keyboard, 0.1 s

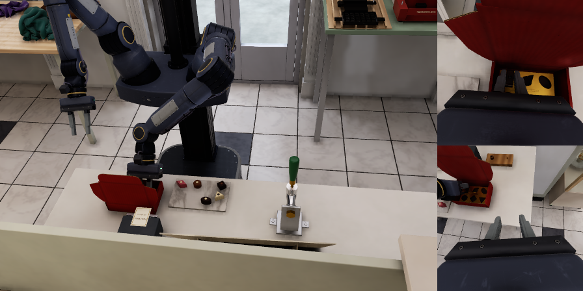R -554 893 1039, 3 77 -64, -100 1 -5, 40. L -327 1031 833, -10 77 -64, -99 0 15, 17. Base. Camera 1835, -5 69 72, 100 7 0

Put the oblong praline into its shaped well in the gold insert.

L> f4 z15
